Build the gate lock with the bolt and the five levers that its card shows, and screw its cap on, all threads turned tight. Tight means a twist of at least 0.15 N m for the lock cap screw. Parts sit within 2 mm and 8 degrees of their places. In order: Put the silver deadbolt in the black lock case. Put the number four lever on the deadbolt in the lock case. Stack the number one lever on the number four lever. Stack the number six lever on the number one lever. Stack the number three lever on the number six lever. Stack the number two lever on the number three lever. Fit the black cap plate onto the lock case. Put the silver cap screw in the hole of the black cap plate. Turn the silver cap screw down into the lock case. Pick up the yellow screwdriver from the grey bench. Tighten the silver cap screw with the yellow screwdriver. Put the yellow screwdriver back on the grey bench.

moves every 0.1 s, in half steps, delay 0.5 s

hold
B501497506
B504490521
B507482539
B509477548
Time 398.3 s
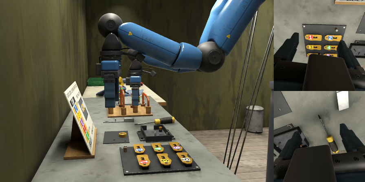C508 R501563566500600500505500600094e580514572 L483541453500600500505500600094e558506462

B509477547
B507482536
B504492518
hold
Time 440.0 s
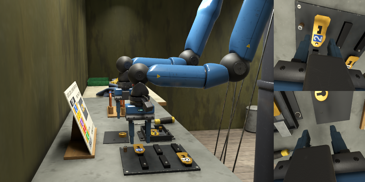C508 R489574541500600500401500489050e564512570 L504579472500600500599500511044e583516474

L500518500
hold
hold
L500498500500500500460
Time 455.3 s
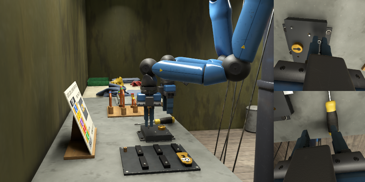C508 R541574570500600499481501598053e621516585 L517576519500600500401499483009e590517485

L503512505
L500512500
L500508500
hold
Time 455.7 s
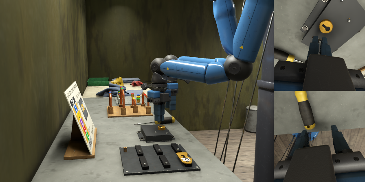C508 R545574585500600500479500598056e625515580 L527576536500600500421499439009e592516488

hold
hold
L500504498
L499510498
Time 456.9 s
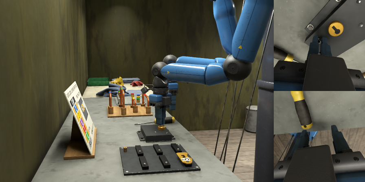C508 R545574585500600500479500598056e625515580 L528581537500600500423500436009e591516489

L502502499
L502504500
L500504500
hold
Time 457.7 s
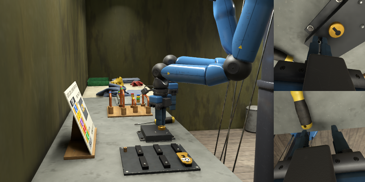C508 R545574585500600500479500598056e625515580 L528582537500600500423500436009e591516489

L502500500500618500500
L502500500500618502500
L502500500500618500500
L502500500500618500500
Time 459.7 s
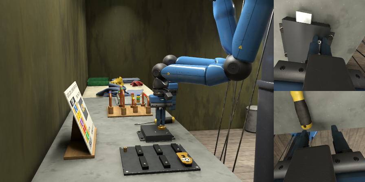C508 R545574585500600500479500598056e625515580 L528582537500600501597500477009e592517488

L499500498500618502500
L499500498500618502500
L498500500500610502510
L500500500500568500509
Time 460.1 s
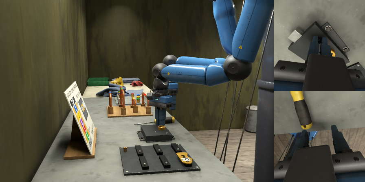C508 R545574585500600500479500598056e625515580 L528582537500600501552500415009e591516489

L500500500500524500500
hold
hold
L500500500
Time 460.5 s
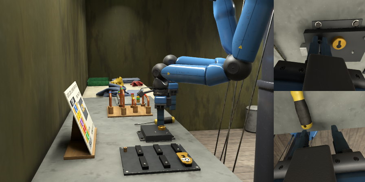C508 R545574585500600500479500598056e625515580 L528582537500600500463500407009e591516489

hold
hold
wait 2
L500500500500450500500
L502500499500400500500
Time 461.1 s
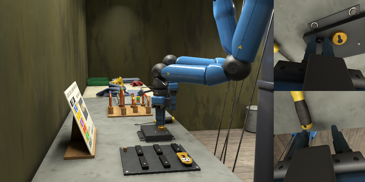C508 R545574585500600500479500598056e625515580 L528582537500600500458500409018e591516489

L502498499500384500500
L500498500500382500500
L500500500500382500500
L500500500500382500500
L500500500500382500500
L500498500500382500500
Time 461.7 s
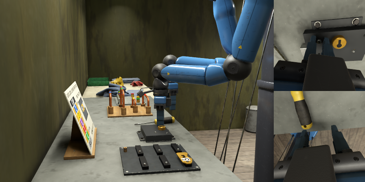C508 R545574585500600500479500598056e625515580 L528582537500600500506500400018e592517488

L500498500500382498500
L500500500500384498500
L500500500500384500500
L500500500500382500500
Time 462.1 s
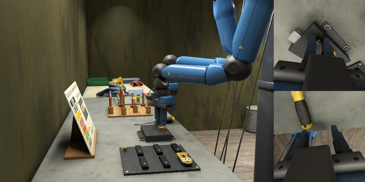C508 R545574585500600500479500598056e625515580 L528582537500600500582500442018e592517489

L500500500500382500500
L500500500500382500500
L500500500500382500500
L500500500500382500500
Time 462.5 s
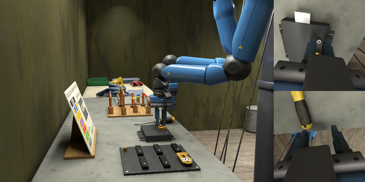C508 R545574585500600500479500598056e625515580 L528582537500600500592500538018e591516489

L500498500500382500500
L502498500500382500500
L500500500502382500500
L500500500502384500500
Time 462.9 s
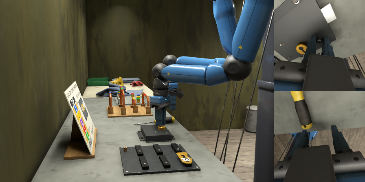C508 R545574585500600500479500598056e625515580 L528582537500600500538500593018e591516489

L500500500500382500500
L500500500500382500500
L500500500500382500500
L500500500500382500500
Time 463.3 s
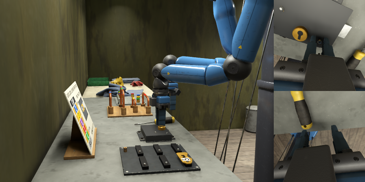C508 R545574585500600500479500598056e625515580 L528582537500600500451500587018e592516489

L500498500500384500500
L502498500502392500482
L500500500502432500500
L500500498500476500500
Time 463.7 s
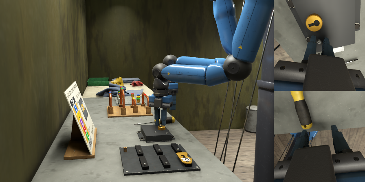C508 R545574585500600500479500598056e625515580 L528582537500600500401500516018e591516489

hold
L500500500
hold
hold
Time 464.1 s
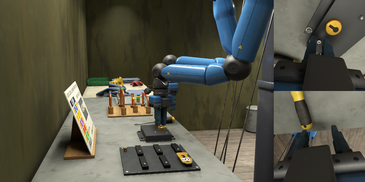C508 R545574585500600500479500598056e625515580 L528582537500600500421500439018e592517488

hold
L500500500500550500500
L500500500500600500500
L500500500500616500500
L500500500500616500500
L502500500500618500500
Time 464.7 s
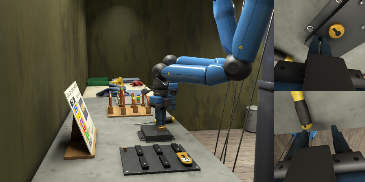C508 R545574585500600500479500598056e625515580 L528582537500600500424500436009e592516489

L502500500500618500500
L502500500500618500500
L502500500500618500500
L502500500500618500500
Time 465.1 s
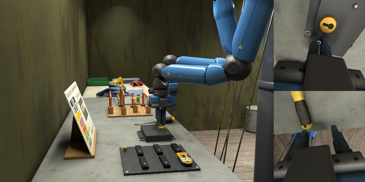C508 R545574585500600500479500598056e625515580 L528582537500600500400500501009e591516489

L502500499500618500500
L502500499500618500500
L502500499498618500500
L502500499498618501500
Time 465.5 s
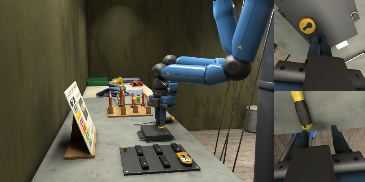C508 R545574585500600500479500598056e625515580 L528582537500600500438500578009e591516489

L502500499500618500500
L503500497500618500500
L503500497498618500500
L503500497498618500500
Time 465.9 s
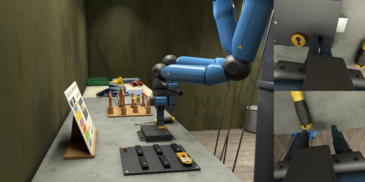C508 R545574585500600500479500598056e625515580 L528582537500600500533500594009e591516489

L503500497500618500500
L501500496500618502500
L501500496500618502500
L501500496498618501500
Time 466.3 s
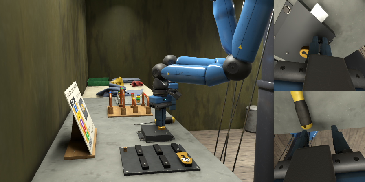C508 R545574585500600500479500598056e625515580 L528582537500600501590500543009e591516489

L500500498498618501500
L500500498498616500500
L500500498500618500500
L500500498500618500500
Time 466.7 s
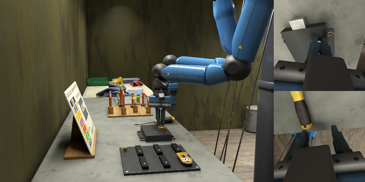C508 R545574585500600500479500598056e625515580 L528582537500600501590500456009e592516489

L500500498500610500510
L500500498500568500509
hold
L500500500500504500500
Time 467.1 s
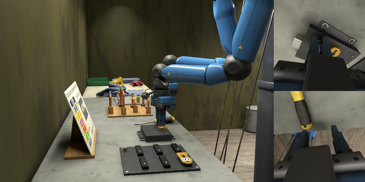C508 R545574585500600500479500598056e625515580 L528583537500600500522500402009e591516489

hold
hold
hold
hold
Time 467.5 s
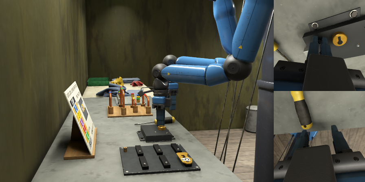C508 R545574585500600500479500598056e625515580 L528583537500600500459500409019e592516489

hold
L500498500500450500500
L500498500500400500500
L500500500500384500500
L500500500500382500500
L500500500500382500500
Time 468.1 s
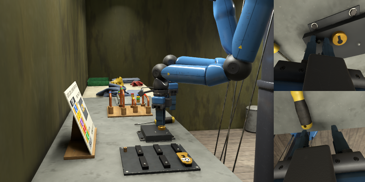C508 R545574585500600500479500598056e625515580 L528583537500600500458500409018e591516489

L500500500500382500500
L500500498500382500500
L500500498500382500500
L500498500500382500500
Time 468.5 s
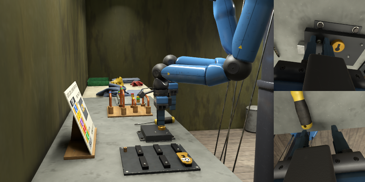C508 R545574585500600500479500598056e625515580 L528583537500600500538500408018e591516489

L500498500500382498500
L500500500500382498500
L500500500500384500500
L500500500500384500500
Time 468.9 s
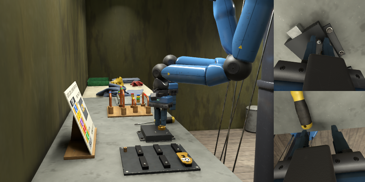C508 R545574585500600500479500598056e625515580 L528583537500600500592500462018e592517489

L500500500500382500500
L500500500500382500500
L502500500500382500500
L502500500500384500500
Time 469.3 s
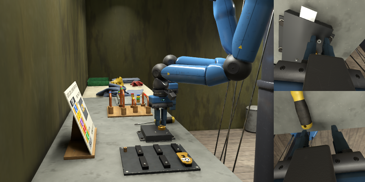C508 R545574585500600500479500598056e625515580 L528583537500600500581500558018e591516489

L500498500500382500500
L500498500500382500500
L500500500502382500500
L500500500502382500500
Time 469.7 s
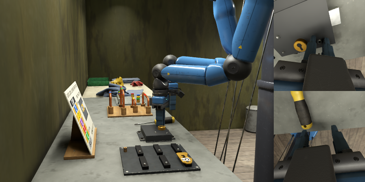C508 R545574585500600500479500598056e625515580 L528583537500600500516500599018e591516489

L500500500500384500500
L500498500500384500500
L500500500500382500500
L500500500500382500500
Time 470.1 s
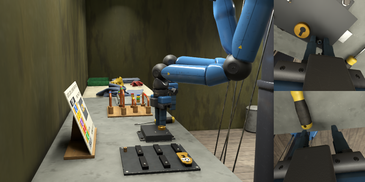C508 R545574585500600500479500598056e625515580 L528583537500600500425500566018e592516489

L500498500500390500482
L500498500500432500500
L500500500500478500500
L500500500500496500500
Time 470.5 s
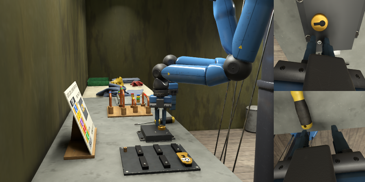C508 R545574585500600500479500598056e625515580 L528582537500600500400500494018e592516489

hold
hold
hold
hold
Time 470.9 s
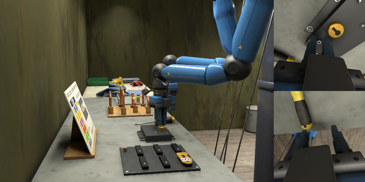C508 R545574585500600500479500598056e625515580 L528582537500600500423500436018e591516489

L500500500500550500500
L500500500500600500500
L500500500500616500500
L500500500500618500500
L502500500500618500500
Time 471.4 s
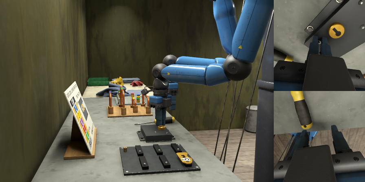C508 R545574585500600500479500598056e625515580 L528582537500600500424500435009e591516489

L502500500500618500500
L502500500500618500500
L502500500500618500500
L502500500500618500500
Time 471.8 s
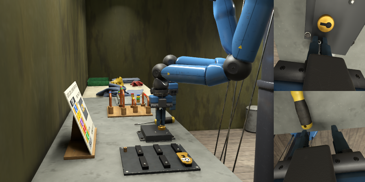C508 R545574585500600500479500598056e625515580 L528583537500600500401500512009e591516489

L502500499498618500500
L502500499498618500500
L502500499498618500500
L502500499498618500500
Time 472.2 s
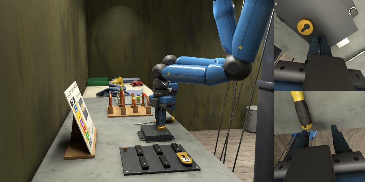C508 R545574585500600500479500598056e625515580 L528583537499600500447499585009e592516489

L502500499498618500500
L502500499500618500500
L503500497500618500500
L503500497498618500500
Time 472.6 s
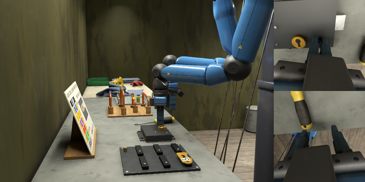C508 R545574585500600500479500598056e625515580 L528583537499600500534500594009e591516489

L503500497498618500500
L501500496498618500500
L501500496500616502500
L501500496500616502500
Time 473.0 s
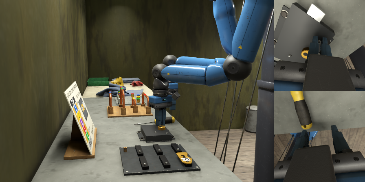C508 R545574585500600500479500598056e625515580 L528583537500600501598500521009e592516489

L500500498498618500500
L500500498498618500500
L500500498500618502500
L500500498500618502500
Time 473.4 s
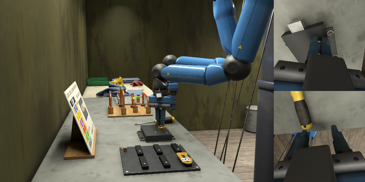C508 R545574585500600500479500598056e625515580 L528583537500600501584501446009e592516489

L500500498500610500510
L500500498500568500509
L500500498500524500500
hold
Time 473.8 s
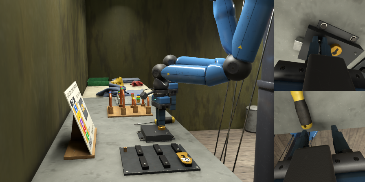C508 R545574585500600500479500598056e625515580 L528583537500600500510500401009e592516489

hold
hold
hold
hold
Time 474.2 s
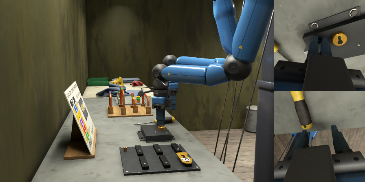C508 R545574585500600500479500598056e625515580 L528583537500600500458500409019e592517488

L500500502500450500500
L500500500500400500500
L500498500500384500500
L500498500500382500500
L500500500500382500500
L500500500500382500500
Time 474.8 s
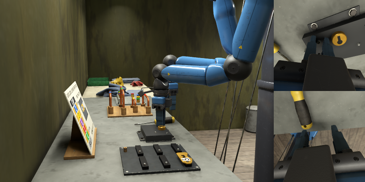C508 R545574585500600500479500598056e625515580 L528583537500600500463500407018e592516489

L500500500500382498500
L500500500500384498500
L500500500500384500500
L500500500500382500500
